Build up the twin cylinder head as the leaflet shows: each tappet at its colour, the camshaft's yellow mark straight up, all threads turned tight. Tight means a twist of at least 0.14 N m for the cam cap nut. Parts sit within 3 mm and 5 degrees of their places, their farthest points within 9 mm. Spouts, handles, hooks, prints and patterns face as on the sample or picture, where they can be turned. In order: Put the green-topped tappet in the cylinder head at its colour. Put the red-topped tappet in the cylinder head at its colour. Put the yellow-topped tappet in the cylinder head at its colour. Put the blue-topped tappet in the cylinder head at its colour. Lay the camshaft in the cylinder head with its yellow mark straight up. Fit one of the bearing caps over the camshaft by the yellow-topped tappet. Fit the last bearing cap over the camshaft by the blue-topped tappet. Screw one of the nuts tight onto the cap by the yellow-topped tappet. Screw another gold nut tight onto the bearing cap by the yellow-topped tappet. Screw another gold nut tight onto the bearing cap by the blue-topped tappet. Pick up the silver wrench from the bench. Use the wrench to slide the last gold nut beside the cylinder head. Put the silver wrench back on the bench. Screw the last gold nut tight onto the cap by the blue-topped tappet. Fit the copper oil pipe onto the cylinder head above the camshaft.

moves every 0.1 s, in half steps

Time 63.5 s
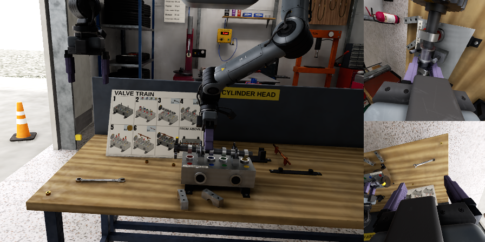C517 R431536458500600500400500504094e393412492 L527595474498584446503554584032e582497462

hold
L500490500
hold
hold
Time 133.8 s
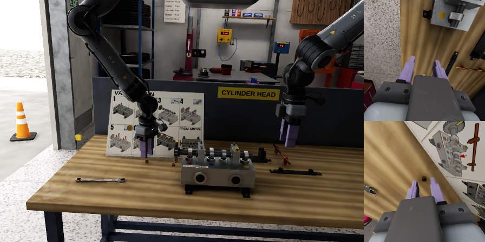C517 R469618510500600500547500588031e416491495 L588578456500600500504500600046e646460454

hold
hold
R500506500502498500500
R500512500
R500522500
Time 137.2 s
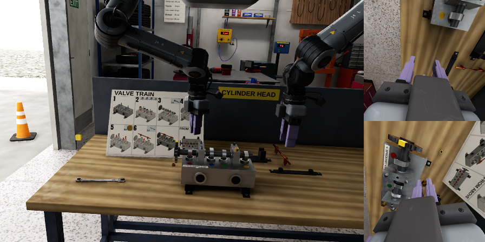C517 R518584492500600500445500583012e449495469 L588578456500600500504500600046e646460454

R601474468502438500500e616482449
R601484466500438500500e622466447
R599496466500440500500e624452449
R583510471500448500500e603462470
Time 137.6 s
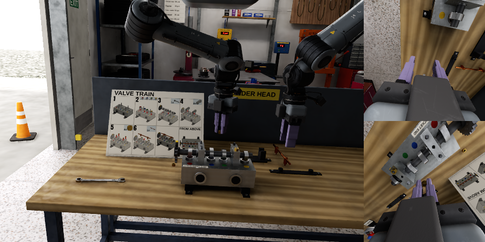C517 R541581485500600500413500549012e476489457 L588578456500600500504500600046e646460454

R567522477500458500500
R539524486500474500500
R520518493500488498500
R506510498
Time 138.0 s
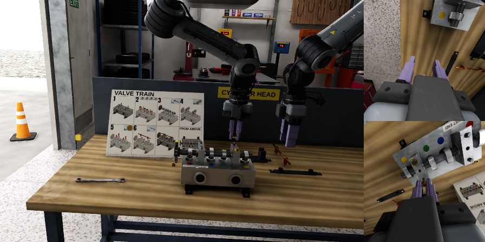C517 R551585481500600500404500529012e487486457 L588578456500600500504500600046e646460454

hold
hold
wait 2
R500502500
R500504500
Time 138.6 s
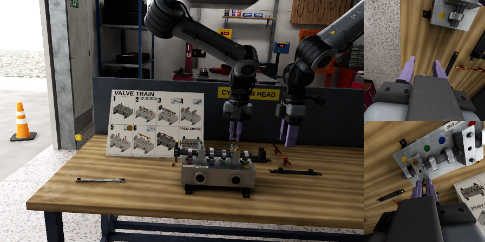C517 R551586481500600500404500529012e487486457 L588578456500600500504500600046e646460454

R500506500
R500510500
R498512500
R498510500
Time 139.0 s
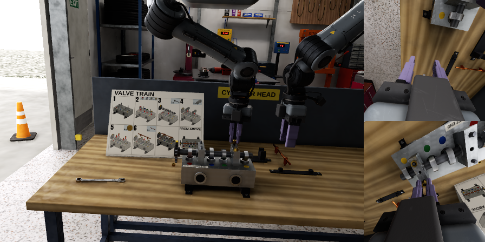C517 R551588481500600500404500529012e487487458 L588578456500600500504500600046e646460454

R500506498
R500504500
hold
hold
R500502500500546500500
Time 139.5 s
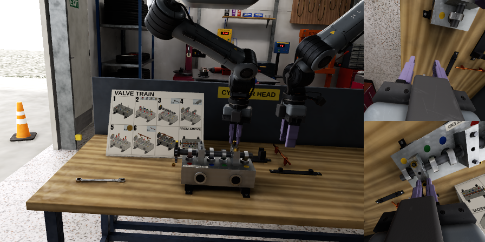C517 R551589481500600500404500529012e488487458 L588578456500600500504500600046e646460454

R500502500500590500500
R500502500500606500500
R500502500500608500500e474540541
R500502500500608500500
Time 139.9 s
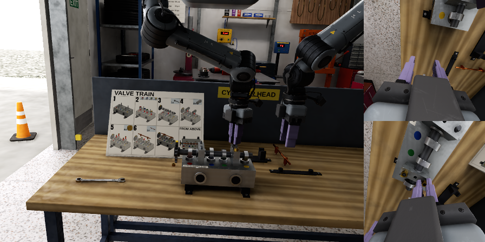C517 R551589481500600500449500586012e482495465 L588578456500600500504500600046e646460454

R498502500500606500500
R498502500500606500500
R498502500500608500500e482536551
R498502502500608500500
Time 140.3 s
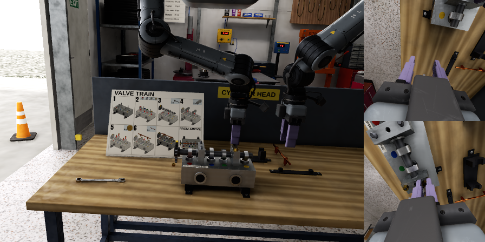C517 R551589481500600500527500596012e478502474 L588578456500600500504500600046e646460454

R498502502500608500500
R498502502500606500500
R498502502500606500500
R500502502502608500500e489530569
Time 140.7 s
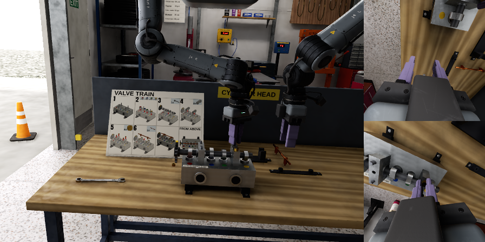C517 R551589481500600499589500546012e475509486 L588578456500600500504500600046e646460454

R500502502502608500500
R500502502500608500500
R500502502500608500500
R500502502500606500500
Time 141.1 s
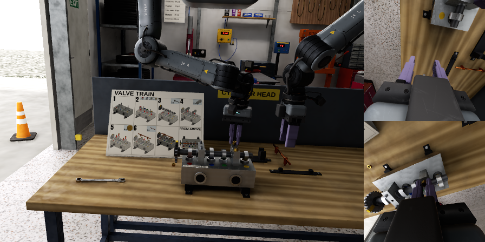C517 R551589481500600500594500467012e473514501 L587578456499600500504500600046e646460454

R500502502500606500500
R500502502500608500500
R502502502500608500500
R502502502502608498500
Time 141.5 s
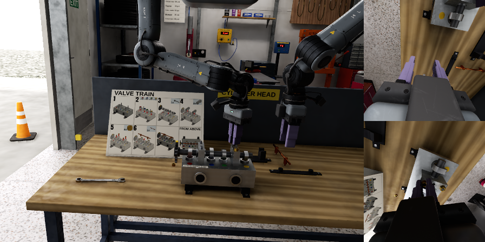C517 R551589481499600499550500413012e471515510 L587578456499600500504500600046e646460454

R502502502500608498500
R502502502500608500500
R502502500500606500500
R502502500500606498500
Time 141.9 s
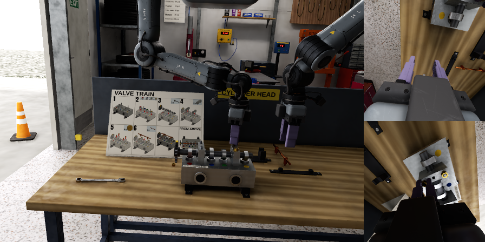C517 R551589481499600500461499408012e470516516 L587578456499600500504500600046e646460454

R502500500500608498500
R502500500500608500500
R502500500500608500500
R500500500500606498500
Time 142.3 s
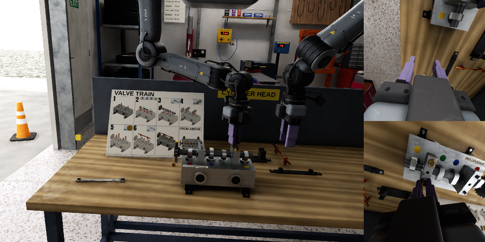C517 R551589481499600500410499456012e472516520 L588578456500600500504500600046e646460454

R500500500500606498500
R500500498500606500500
R500500498500606500500
R500500498500606500500
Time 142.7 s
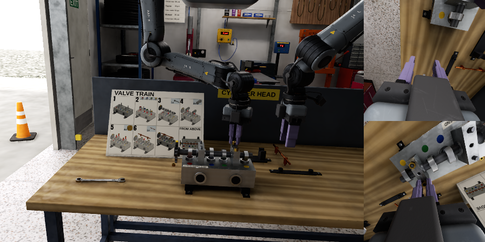C517 R551589481500600500411500545012e476516524 L588578456500600500504500600046e646460454

R500500500500606500500
R498500500500604500500
R498500500500604500500
R498500500500606500500
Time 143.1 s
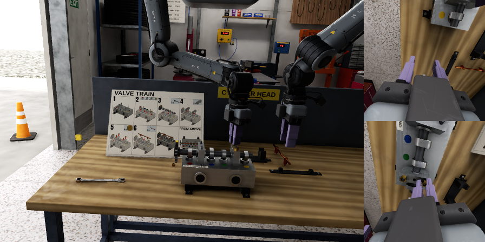C517 R551589481500600500471500596012e484514528 L588578456500600500504500600046e646460454

R498500500500598500500e543490526
R498500500500560500500
R498500502500520500500
hold
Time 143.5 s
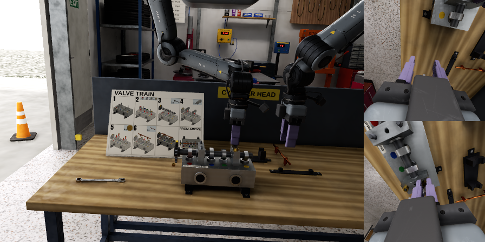C517 R551589481500600500519500598012e490513531 L588578456500600500504500600046e646460454

hold
R498500502500498500510
hold
hold
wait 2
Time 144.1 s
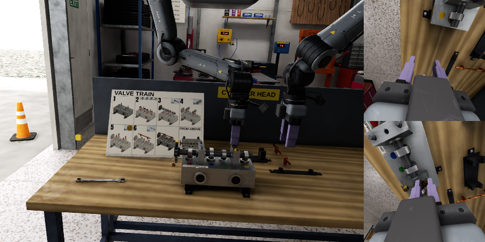C517 R551589481500600500519500598022e490513532 L588578456500600500504500600046e646460454

hold
R500500498500490500500
R500500498500454500500
R500500500500414500500
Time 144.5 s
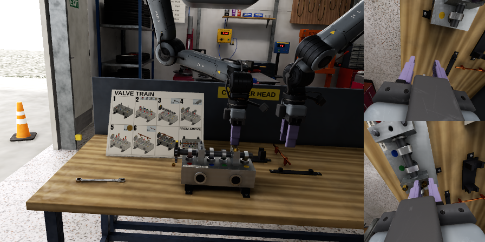C517 R551589481500600500512500599022e488513530 L588578456500600500504500600046e646460454

R500500500500396500500
R500500500502394500500
R502498500502396500500
R500500500500396498500
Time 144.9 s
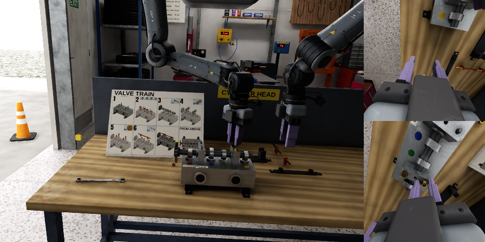C517 R551589481499600500431499572022e479515525 L588578456499600500504500600046e646460454

R500500500500394498500
R500500500502394500500
R500500500500396500500
R500500500500396500500
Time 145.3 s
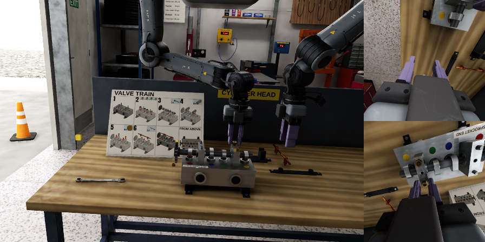C517 R551589481500600500400500499022e473516522 L588578456500600500504500600046e646460454

R500500502502394500500
R502498500502394498500
R500500498500396498500
R498500498500396500500
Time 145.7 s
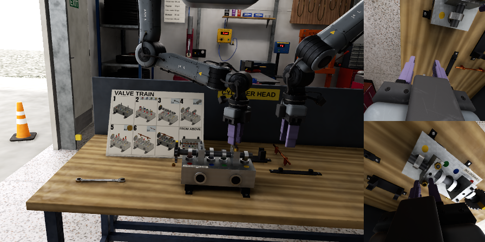C517 R551589481500600500425500433022e471516519 L588578456500600500504500600046e646460454

R500500500500396500500
R502500500500396500500
R500500500500394500500
R502500500502394500500
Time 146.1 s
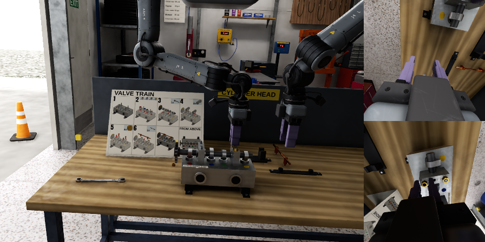C517 R551589481500600499507499400022e470516514 L588578456500600500504500600046e646460454

R500500500502396500500e511496466
R500500502500396500500
R500500500500394500500
R500500500500394502500
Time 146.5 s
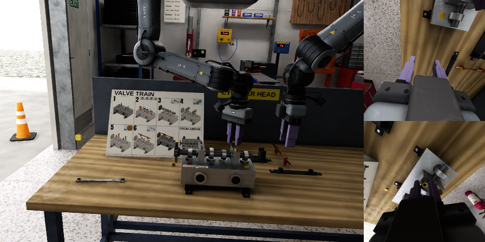C517 R551589481500600500578500437022e472515505 L588578456500600500504500600046e646460454

R502500500500396500500
R500500500502396500500
R498500500502396502500
R502500500500396500500
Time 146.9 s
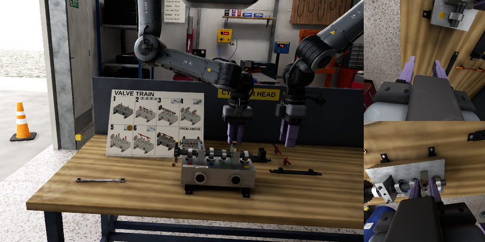C517 R551589481500600500599500513022e474511492 L588578456500600500504500600046e646460454

R502500500500394500500e510476440
R500500500502396500500
R500500502502396500500
R500500500500394500500
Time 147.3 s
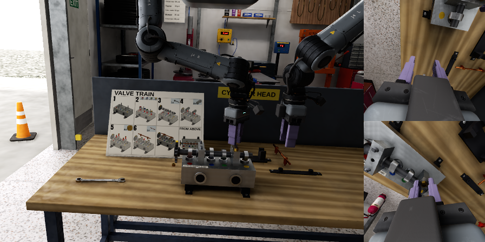C517 R551589481500600500559500581022e477505479 L588578456500600500504500600046e646460454

R500500500500396500500
R500500500500396500500e516470457
R500500500502394500500
R502498500502394500500
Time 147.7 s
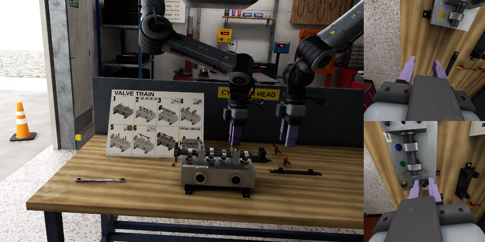C517 R551589481500600500481500598022e480498468 L587578456500600500504500600046e646460454

R502498500500396500500
R500500500500402500500e521470469
R498500500500440500500
R500500500500480500500
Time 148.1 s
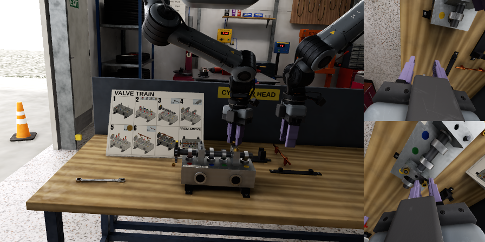C517 R551589481500600500425500566022e485492462 L588578456500600500504500600046e646460454

hold
R500500500500500500478
hold
hold
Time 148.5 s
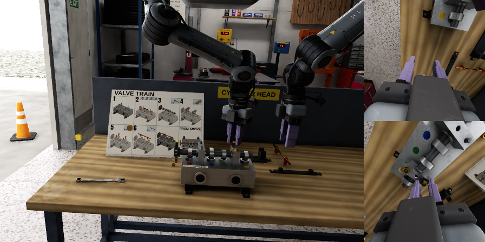C517 R551589481500600500424500565022e485491461 L588578456500600500504500600046e646460454

hold
hold
hold
R500500500500508500500
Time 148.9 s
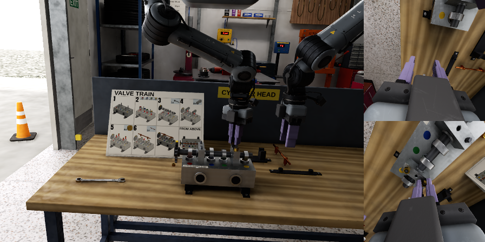C517 R551589481500600500424500565012e485491461 L588578456500600500504500600046e646460454

R500500500500544500500
R500500500500582500500
R500500500502600500500
R500500500502602500500
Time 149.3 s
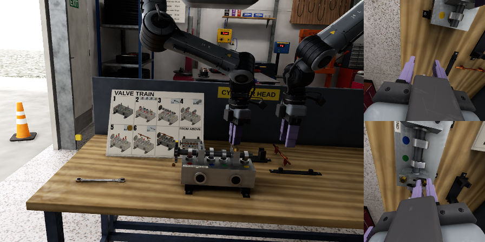C517 R551589481500600500467500594012e481496466 L588578456500600500504500600046e646460454

R500500500500602500500e478536545
R500500502500602500500
R500500502500602500500
R500500502500602500500
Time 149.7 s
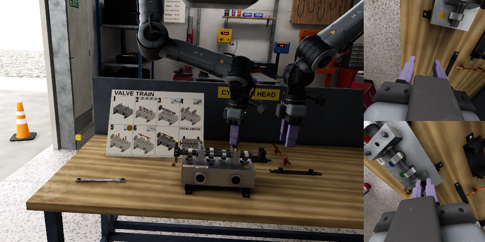C517 R551589481500600500552500585012e477504476 L588578456500600500504500600046e646460454

R500500502500602500500
R500500502500602500500e488530561
R500500502500602500500
R500500502500600500500
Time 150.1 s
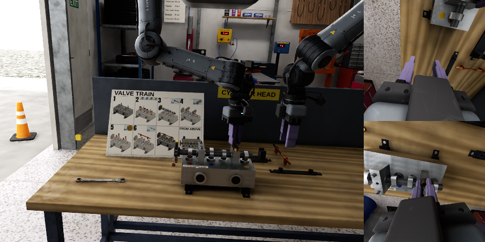C517 R551589481500600500597500524012e475510489 L588578456500600500504500600046e646460454

R500500502500602500500
R500500502500602500500
R500500502500602500500
R500500502500602500500
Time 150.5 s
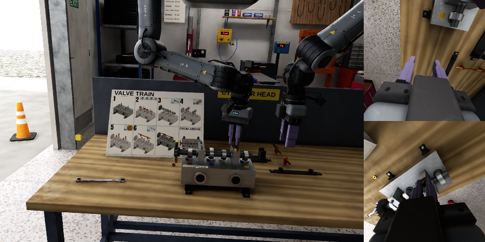C517 R551589481500600500585500448012e473514501 L588578456500600500504500600046e646460454

R500500502500602500500
R500500502500602500500
R500500502502602500500
R500500502502602500500
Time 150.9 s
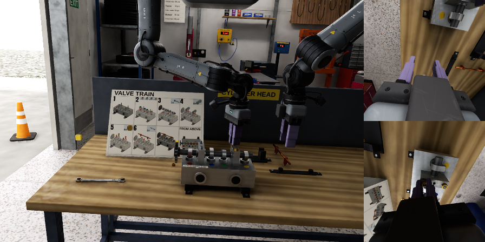C517 R551589481500600500523500403012e471515511 L588578456500600500504500600046e646460454

R500500502500602500500
R500500502500602500500
R500500500500602500500
R500500500500602500500
